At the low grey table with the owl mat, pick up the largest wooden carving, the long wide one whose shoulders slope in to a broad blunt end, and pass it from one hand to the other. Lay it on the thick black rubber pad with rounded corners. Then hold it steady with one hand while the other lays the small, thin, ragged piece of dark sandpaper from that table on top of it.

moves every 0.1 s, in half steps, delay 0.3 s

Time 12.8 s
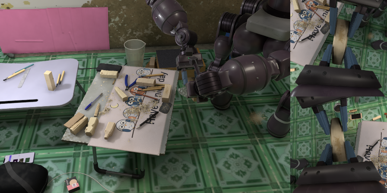C540 R543679481509571430401501488036e502610584 L544679470492573568599500512036e629635465

hold
hold
R498500499
hold
R498498514
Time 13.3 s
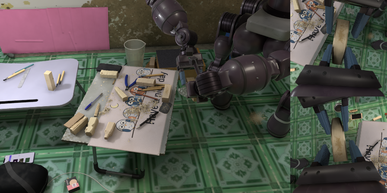C540 R543679482510570430401501487056e502610584 L544679470492573568599500512036e629635465

R495492538
R484490562499508502503
R465494577499520502500e524484590
R452502580500528500504e535488595
R446506565500534500500
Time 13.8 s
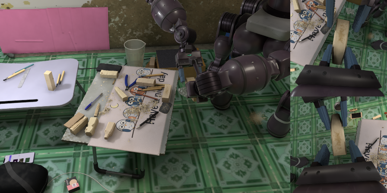C540 R541678489508570429401500489056e502607592 L544679470492573568599500512036e629635465

R445510553500538500500
R444510548500538500500
R444512550499538502504 L504500495500498500500
R444512550499538502500 L509502484500492500500
R446512551500540500500 L515502471502486501500
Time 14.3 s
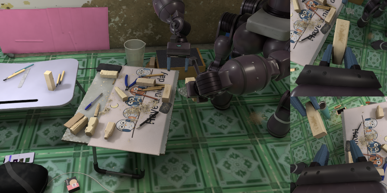C540 R527679506486571431402500520060e512606612 L544679470492573568599500512036e629635465

R446510549500540500500 L517504461502480501500
R446510549499538502504 L519504456502476501500
R446510551499538502500 L523504450501474502500
R446512551500538500500e547510526 L525506449501474502500
R448512551500538500500 L523506448502474501500
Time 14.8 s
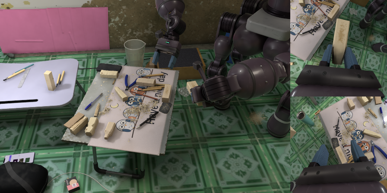C540 R512682520462570440415500553068e523607623 L548679462482572566596500527036e635637465

R447512553499538502504 L523504448500474500500
R447512553499538502500 L526506447500472500500
R459510540500530500500 L521504458501478502500e530504490
R480504519 L508502479e523500478
Le517496472
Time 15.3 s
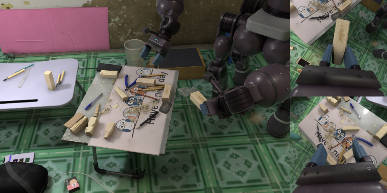C540 R498685534443570457439500579072e534609629 L554681447465572560587500550036e643638464

R494502505499504502500 L501500496500498500500e516496473
R472510525499518502500 L511502476500488500500e522498483
R451520548500532500500 L521504456502478501500
R441526560500536500500 L526504447502474501500
R439532566500538500500 L526504445502472501500
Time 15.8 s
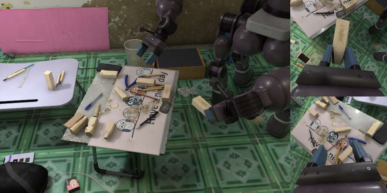C540 R493687539438570464449500586072e537610629 L556682443460571557582501557036e649638458

R437534565500538500500 L524506447499472502500
R438532563500538500500 L524506447499474502500
R438532563500538500500 L524504447502474501500
R439532566500538500500 L525506449502474501500
R442532564502536501500 L522506454500478500500
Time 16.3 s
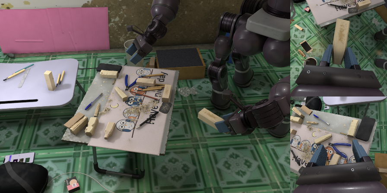C540 R476695556430570487481500598072e540614627 L563683428446570546566501575036e656639458

R445530559502534501500 L518504459499480502500
R452526551500530500500e498522470 L516502465501482502500
R459522542500526500500 L515504471502486501500
R469516535500520500500 L511502476500490500500
R478512525500514500500 L507502483500492500500
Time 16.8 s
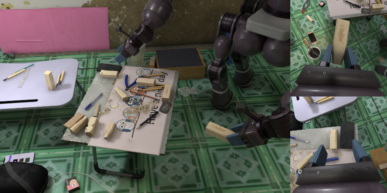C540 R461703572429570510514500599072e540620620 L569684416437569535549500587036e659639459

R490506512500508500500 L505500491500494500500
hold
hold
R499502502
R496518507
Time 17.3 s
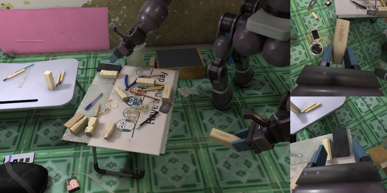C540 R456706577431570518525500597072e539622617 L571685412435569531543500590036e660639458

R492536512499502502500
R490546514
R490548512500502500500
R493548504
R495546494
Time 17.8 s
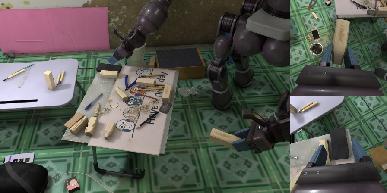C540 R455713580430569519526500597072e538624613 L571685412435569531543500590036e660639458

R498538493
R499530496
R502520499
hold
hold
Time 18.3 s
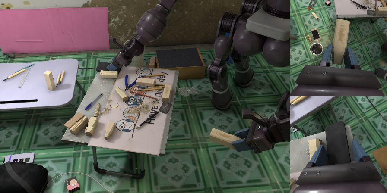C540 R453723579430569519526501596072e536629602 L571684412435569531543500590036e660639458

R498500499
hold
hold
hold
hold
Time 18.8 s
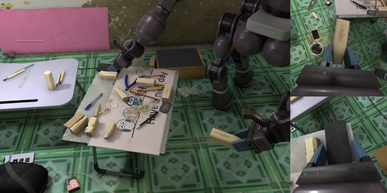C540 R454725579430569519526500596072e536629601 L571685412435569531543500590036e660639458

hold
hold
hold
hold
hold
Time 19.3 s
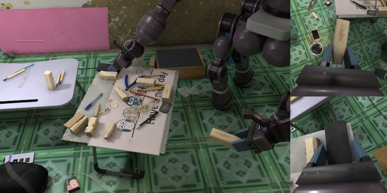C540 R454725579430569519526500596072e536629601 L571685412435569531543500590036e660639458

hold
hold
hold
hold
R500500500500500500493
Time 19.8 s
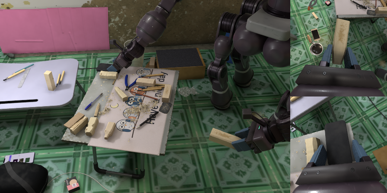C540 R454725579430569519526500596072e536629601 L571685412435569531543500590036e660639458

hold
hold
R500500500500500500493
R500500500500500500493
hold
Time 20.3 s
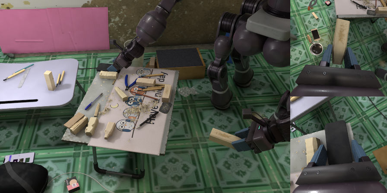C540 R454725579430569519526500596066e536629601 L571685412435569531543500590036e660639458

R500488500500500500493
R500464500
R502438494500500500493
R511420478
R523426457500498500500
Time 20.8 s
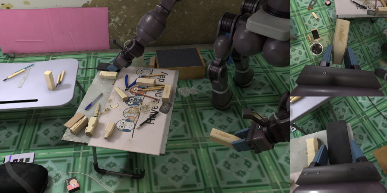C540 R454721579430569519527500596061e537628605 L571685412435569531543500590036e660639458

R537450431500496500500
R545476415500494500500e522518488
R550492406499492502500
R551498404499492502500
R549498404500494500500
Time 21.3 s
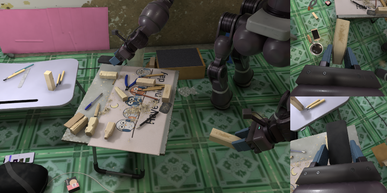C540 R461706565430570517524500597061e540625612 L571685412435569531543500590036e660639458

R550500406500494500500
R551500404500492500500
R553500405500492500500
R551498404500492500500
R550498406500494500500
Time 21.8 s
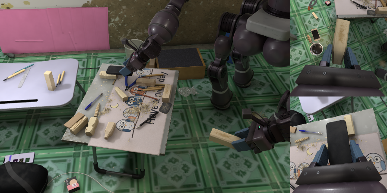C540 R475705540429569512517500599061e545632601 L571685412435569531543500590036e660639458

R550500406500494500500
R552500407500492500500
R551500404498492499500
R550500406498494499500
R550500406500494500500
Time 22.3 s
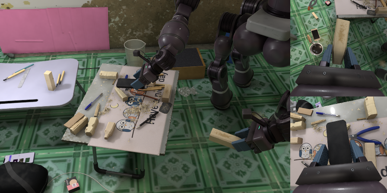C540 R489705514428569507510500599061e548638586 L571685412435569531543500590036e660639458

R553498405501492498500e506508429
R553498405501492498500e494502427
R550500406500494500500e489498424
R553502405500492500500e492496421
R549510410501492498500e499494416
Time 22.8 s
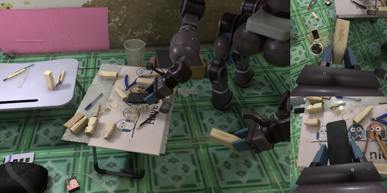C540 R502705488428569503503500600061e550641567 L571684412435569531543500590036e660639458

R544530421499494498500e504490414
R532550439498496499500e509488417
R519560464
R508558486501498498500
R505548497
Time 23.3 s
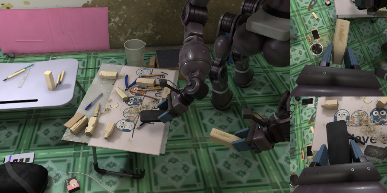C540 R514711466428569498498500600061e551639544 L571685412435569531543500590036e660639458

R502534501
R500516500
hold
hold
hold
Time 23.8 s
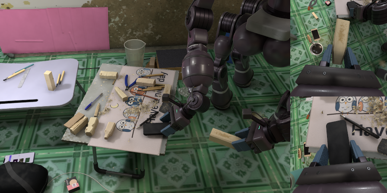C540 R515721464428569498497500600061e553636534 L571685412435569531543500590036e660639458

hold
R500500500
R500504500
R500506500
R501506498
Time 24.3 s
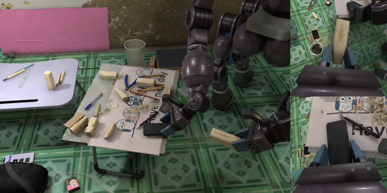C540 R515721465428570498497500600061e553636534 L571685412435569531543500590036e660639458

R501506498
R500506500
R500508500
R499508502
R499498502
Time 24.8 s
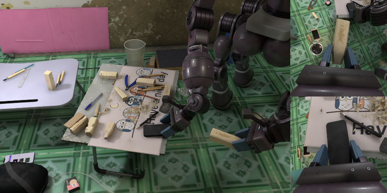C540 R515723464428569498497500600061e553636532 L571685412435569531543500590036e660639458

hold
hold
hold
hold
hold
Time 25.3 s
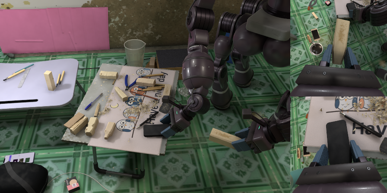C540 R515723464428570498497500600061e554636532 L571685412435569531543500590036e660639458

R500500500500500500517
hold
hold
hold
hold
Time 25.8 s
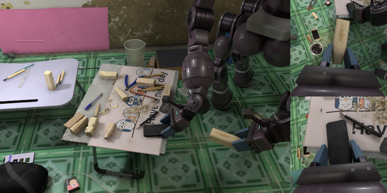C540 R515723464428570498497500600061e554636532 L571685412435569531543500590036e660639458

hold
hold
hold
hold
R500476500
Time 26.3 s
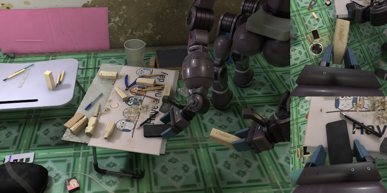C540 R515723464428570498497500600078e554636532 L571685412435569531543500590036e660639458

R499452502500498500497
R499442512500488500500
R500446523502476499500 L500500500
R499466531502468499500
R501486532502464499495
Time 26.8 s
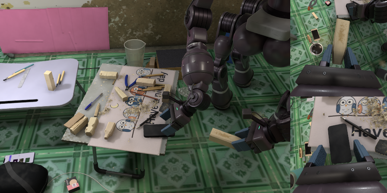C540 R515715465429570495494500600075e551638542 L571684412435569531543500590036e660639458

R503498534503464497500
R501498534503464497500 L497500503
R503498532501464496500 L482508513500496500500
R503500532501464496495 L462518529500490500500e488504513
R503500534503464497500 L443526544499486498500e491502508
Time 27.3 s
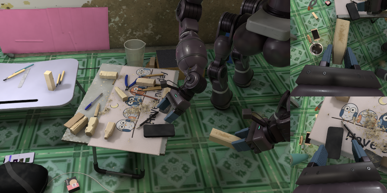C540 R516711474435572476463498593070e543639563 L570685413435569531543500590036e660639459

R503500534503464497497 L435532552499482498500e488500505
R503500532503464497500 L427534556501480498500e483500501
R505500535503464497497 L426534560501480498500e474500505
R505500533501464496500 L424534559499480498500e466498503
R505498533502466494500 L424534559498480499500e455496512
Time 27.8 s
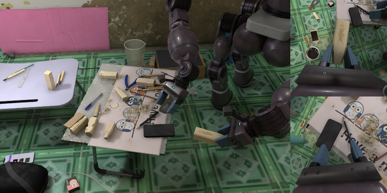C540 R517710483449575458434498575062e533634579 L555692424433571522531499595036e656639460

R505500535504466495500 L425536557498480499500e441498531
R503500532503468497496 L424534559499480498500e430498546
R502500528501472496500 L427532558499480498500
R502500521501476498500 L432532553501482498500
R501498517501482498500 L440528547501484498500
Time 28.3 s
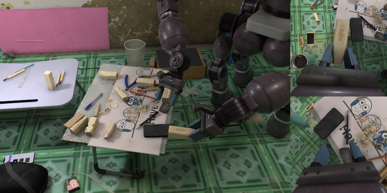C540 R518710492467578446414499551055e521625588 L535701440431572509513500599036e642639466

R504500514501486498500 L449522539498486499500
R500500508 L462516531498490499500
L472512523501492498500
R500500500 L486506513
L496502505
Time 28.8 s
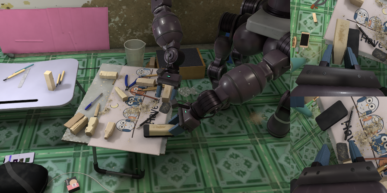C540 R518710496477578442407500537055e515620591 L520708452431573499499500600036e624635476

hold
hold
R499518502 L498506522
R499536504502500501500 L495512544498500501500
R499546504 L494522557498498501500
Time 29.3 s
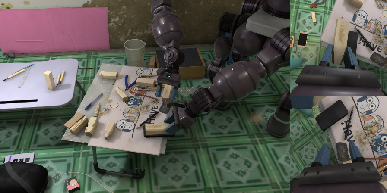C540 R518710496477578442407500537055e515620591 L518709454432573498497499600036e622634477

R497544503 L493526552
R499538504 L496530534
R499528504501500498500 L498530514
R499516502 L499520502
hold
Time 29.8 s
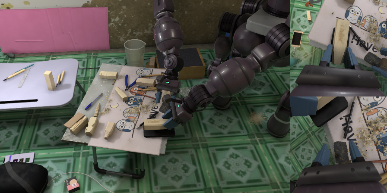C540 R518721497477579443407500537055e520625587 L517715465432573497496501600036e617632483

hold
hold
hold
hold
L500502500
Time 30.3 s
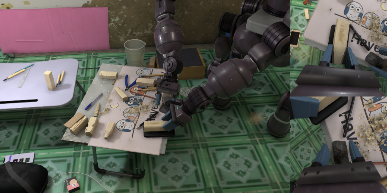C540 R518723498478579443407500537055e521626587 L517718466432573497496500600036e615630481

L500506500
L500506500
L501506498
L501506498
L501506498
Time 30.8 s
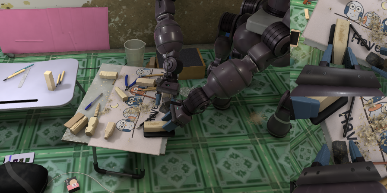C540 R518723498478579443407500537055e521626587 L517719466432573497496500600036e614630480

L500506500
L500508500
L500500500
hold
hold
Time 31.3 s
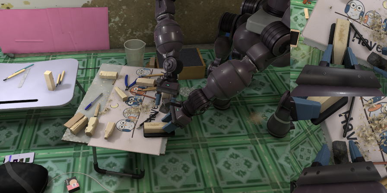C540 R518723497478579443407500537055e521626587 L516720466431572497496500600036e611628478

hold
hold
hold
hold
hold
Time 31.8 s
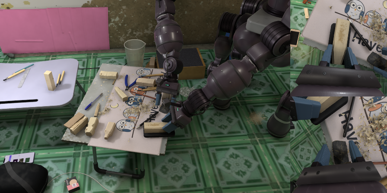C540 R518723498478579443407500537055e521626587 L517720466432573497496500600036e612629479

hold
hold
R500502500
R500504500
R500506500
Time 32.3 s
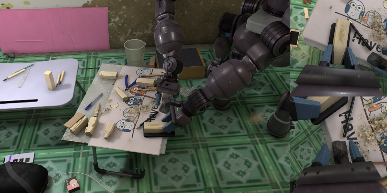C540 R518723497478579443407500537055e521626587 L517720466432573497496500600036e612629479

R500506500
R500506500
R500508500
R500508500
R500500500
